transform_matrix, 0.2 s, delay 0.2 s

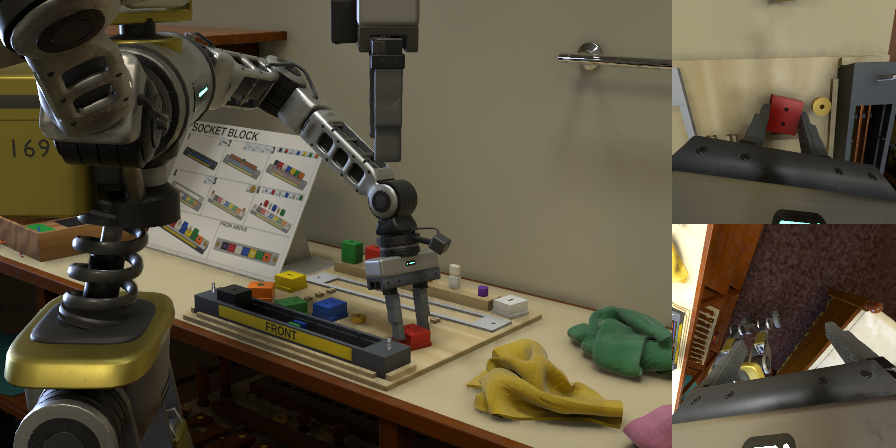R 313 -345 1229, 0 0 -100, 0 -100 0, 110. L 389 305 814, 14 -22 -97, -84 -54 0, 38. Base. Camera 273 -1180 1361, 0 97 -24, 100 0 0
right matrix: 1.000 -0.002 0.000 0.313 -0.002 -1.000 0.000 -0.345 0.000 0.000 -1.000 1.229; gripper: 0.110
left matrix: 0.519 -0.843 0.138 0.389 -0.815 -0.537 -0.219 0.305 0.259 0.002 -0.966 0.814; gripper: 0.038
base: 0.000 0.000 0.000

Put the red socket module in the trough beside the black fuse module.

left matrix: 0.533 -0.834 0.142 0.374 -0.806 -0.551 -0.217 0.310 0.259 0.001 -0.966 0.845; gripper: 0.033
